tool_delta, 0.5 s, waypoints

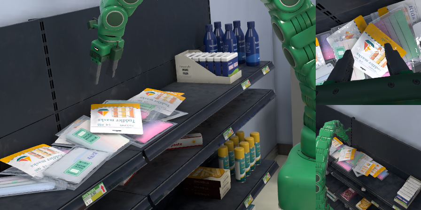R -204 319 1506, -30 90 30, 62 -6 79, 62. Camera 521, -3 27 96, 99 10 0

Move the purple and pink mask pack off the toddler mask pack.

R482317578552481502500
